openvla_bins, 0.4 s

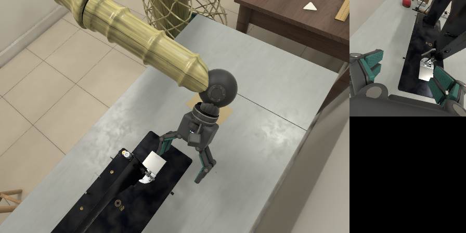R 16 129 599, -35 83 43, -79 -51 34, 112. Camera 1450, -11 -43 -90

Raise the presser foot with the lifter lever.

118 159 145 128 128 128 255
